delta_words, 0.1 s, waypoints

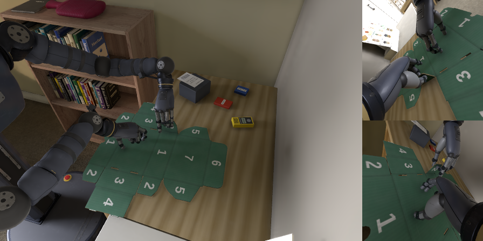R -203 705 579, 6 100 5, 87 -8 49, 69, tips 11 4 124, 24 89 125, 6 88 125, -10 40 66, -21 39 60. L -73 666 661, 14 99 -6, 20 3 98, 21, tips 18 -49 122, 21 -107 124, 4 -62 122, -13 -81 122, -27 -90 109. Base. Camera 1505, -1 71 70, 100 1 0

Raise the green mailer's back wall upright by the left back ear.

R right 1 down 6 away 3 cw 10t509500500i499501500m500500500l500500500 L right 6 down 1 near 1 cw 3 close 16t504484492i500498500m501514494r500500500l500499499 B500500500
